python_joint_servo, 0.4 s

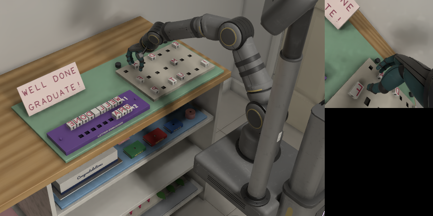R joints 6 34 17 86 -26 26 23, 620 67 78, 0 0 -100, 100 3 0, 43, tips 13 12 105, 17 67 105, 3 67 105. Torso joints 523. Base. Camera -519 987 1146, 55 -51 -66, -66 -75 3
arm.servo_j([0.113, 0.588, 0.299, 1.504, -0.449, 0.458, 0.396])
arm.gripper.move(0.043)
arm.move_thumb(0.013, 0.012, 0.105)
arm.move_index(0.017, 0.067, 0.105)
arm.move_middle(0.003, 0.067, 0.105)
torso.move(0.523)
base.move(0.000, 0.000, 0.000)

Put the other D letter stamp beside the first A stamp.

arm.servo_j([0.358, 0.789, 0.414, 1.248, -0.359, 0.523, 0.070])
arm.move_thumb(0.013, 0.011, 0.104)
arm.move_index(0.017, 0.068, 0.105)
